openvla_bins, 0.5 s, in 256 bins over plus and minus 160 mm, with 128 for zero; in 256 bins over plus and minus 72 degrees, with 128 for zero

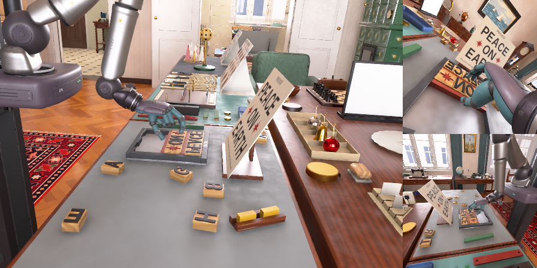R -97 -5 1048, 37 87 31, 93 -33 -19, 53, tips 15 13 125, 24 80 125, 7 81 125, -10 41 66, -22 39 59. Base. Camera 434, 5 -93 -36

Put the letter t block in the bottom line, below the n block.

204 100 184 117 128 145 156 128 128 128 128 128 128 128 128 128 128 128 128 128 128 128 128 128 128
